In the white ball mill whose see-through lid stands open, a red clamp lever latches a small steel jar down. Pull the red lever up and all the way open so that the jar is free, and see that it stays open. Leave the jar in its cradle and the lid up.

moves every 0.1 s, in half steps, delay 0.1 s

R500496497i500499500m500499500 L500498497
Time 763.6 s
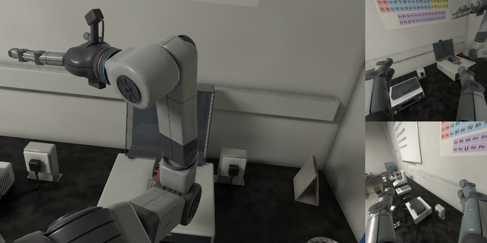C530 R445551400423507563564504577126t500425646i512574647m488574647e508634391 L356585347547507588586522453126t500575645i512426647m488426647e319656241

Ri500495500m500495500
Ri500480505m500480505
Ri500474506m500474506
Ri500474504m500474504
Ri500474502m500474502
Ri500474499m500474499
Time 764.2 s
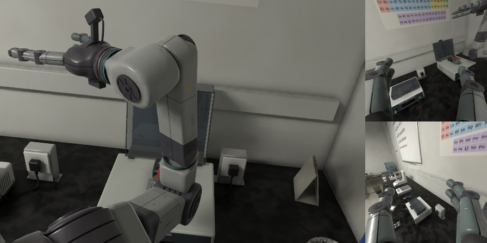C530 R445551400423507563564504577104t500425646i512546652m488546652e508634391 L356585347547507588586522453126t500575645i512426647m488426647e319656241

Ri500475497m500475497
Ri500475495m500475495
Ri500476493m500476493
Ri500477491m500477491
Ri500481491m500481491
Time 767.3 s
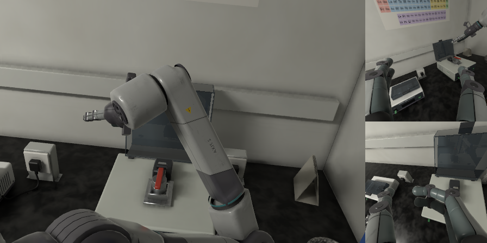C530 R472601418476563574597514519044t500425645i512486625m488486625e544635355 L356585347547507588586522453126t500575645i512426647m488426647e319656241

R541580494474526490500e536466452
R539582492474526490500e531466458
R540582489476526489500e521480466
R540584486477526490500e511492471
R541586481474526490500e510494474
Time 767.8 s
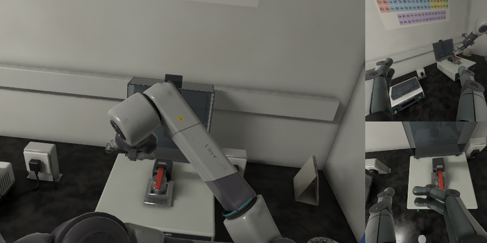C530 R484625417500580560600505493044t500425645i512486625m488486625e552628342 L356585347547507588586522453126t500575645i512426647m488426647e319656241

R540586479476524489500e508492478
R534576478480522490500e508492481
R528562481482518494500
R520542484486512495500
R513524487492508496500
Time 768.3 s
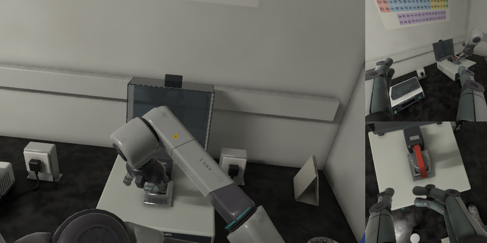C530 R494647412519590540596493472044t500425645i512486625m488486625e554627336 L356585347547507588586522453126t500575645i512426647m488426647e319656241

R507512492
hold
hold
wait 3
R499496498
hold
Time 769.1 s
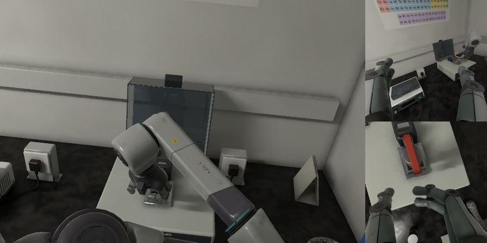C530 R496651411521591536595490469044t500425645i512486625m488486625e555626335 L356585347547507588586522453126t500575645i512426647m488426647e319656241

hold
R501508502
R501522504
R502536506500502500500
R503544510
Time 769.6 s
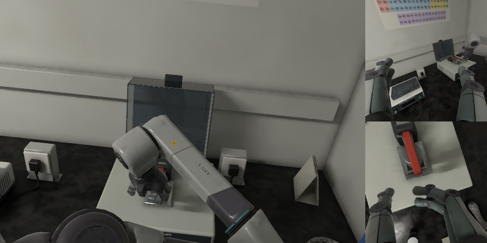C530 R496655412522591536594490469044t500425645i512486625m488486625e555626335 L356585347547507588586522453126t500575645i512426647m488426647e319656241

R502546516
R502538522
R501524527501500502500
R502512532
R501500524
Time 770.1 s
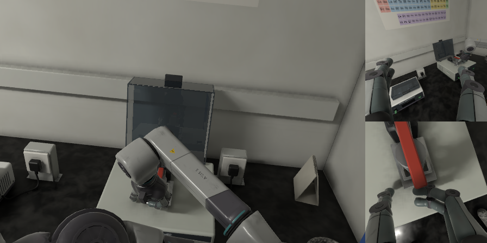C530 R497665418522591536594490468044t500425645i512486625m488486625e555626336 L356585347547507588586522453126t500575645i512426647m488426647e319656241

R501490517
R501480507
R501474502
R500470497
R499466498
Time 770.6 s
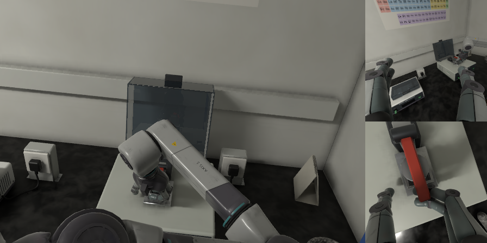C530 R497662422521591536594491468044t500425645i512486625m488486625e554626339 L356585347547507588586522453126t500575645i512426647m488426647e319656241

R499464498
R498454501i500497495
R499438508504500499500i500493491
R499430518506500498500i500491489
R499430528506500498500i500489487 L498498494
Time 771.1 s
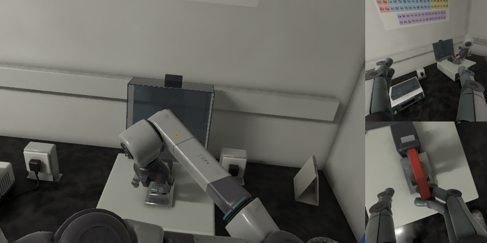C530 R497654423521591536594491468046t500425645i512489628m488486625e554625342 L356585347547507588586522453126t500575645i512426647m488426647e319656241

R500446533i500490487
R504456538502500496500i500493491
R504460540i500496495
R502466539503500498500i500502504
R501474537504500499500i500509511
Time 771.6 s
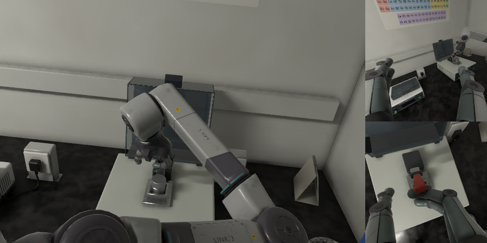C530 R498642433523589538594489468041t500425645i512480617m488486625e552620352 L356585347547507588586522453126t500575645i512426647m488426647e319656241

R502482532i500514514
R503488526502500499500i500517514
R504496522i500517512
R504498518i500512508
R506500511i500507505
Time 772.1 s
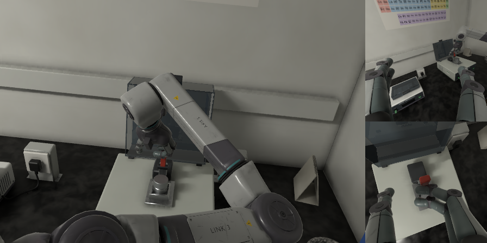C530 R497639440524589540594489468046t500425645i512490628m488486625e550617358 L356585347547507588586522453126t500575645i512426647m488426647e319656241

R509500511i500501502
Ri500496498
Ri500492495
R507496505t500508502i500516512m500521514
R499482476t500521500i500585517m500565522
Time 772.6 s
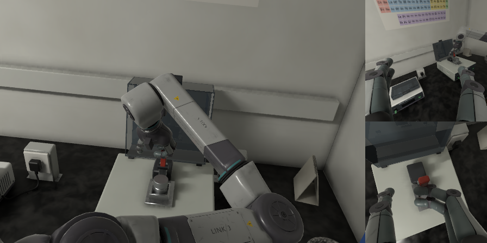C530 R498639440524588540594489468044t500425646i512486624m488486625e550617358 L356585346547507588586522453126t500575645i512426647m488426647e319656242

R494464441t500510499i500599512m500561520
R493452414t500501498i500582500m500556508
R493444401t500489499i500530496m500533500e510502477
R494446408t500487499i500503502m500528498e519470475
R495456422t500492500i500494506m500517499e523448474
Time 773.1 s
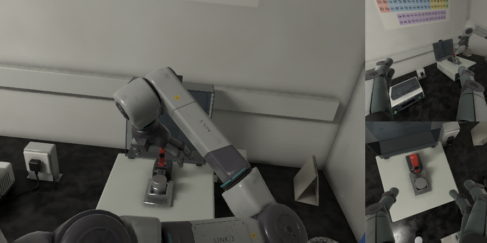C530 R496628423524588541594490468122t500432646i512581642m488560648e552619354 L356585347547507588586522453126t500575645i512426647m488426647e319656241

R497468444t500495500e518454481 L499498498
R497480467i500496502e511474491
R498490484e503488498 Le498502504
R499496493499498498500
hold
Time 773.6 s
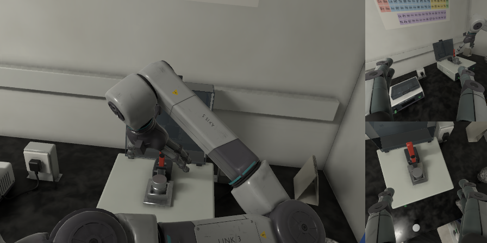C530 R495622413524588540594489468126t500425646i512574647m488574647e556611349 L356585347547507588586521453126t500575645i512426647m488426647e319657242

L502500493
R499496496
hold
hold
hold
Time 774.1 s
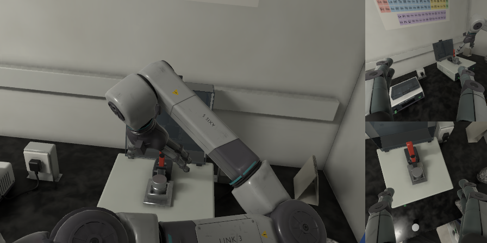C530 R495622413524588540594489469126t500425646i512574646m488574647e556611349 L356585347547507588586522453126t500575645i512426647m488426647e319656241

hold
hold
R500496497
hold
hold
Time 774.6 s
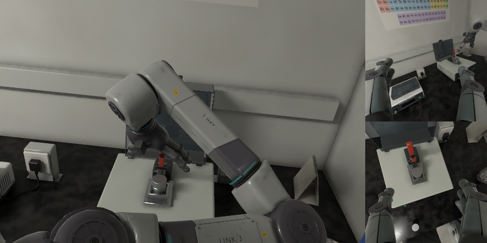C530 R496622413524588540594489469126t500425646i512574646m488574647e556611349 L356585347547507588586522453126t500575645i512426647m488426647e319656241

hold
hold
hold
hold
hold
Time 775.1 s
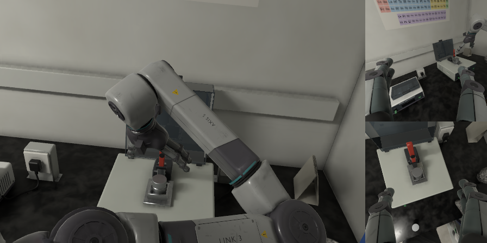C530 R496622413524588540594489469126t500425646i512574646m488574647e556611349 L356585347547507588586522453126t500575645i512426647m488426647e319656241

done
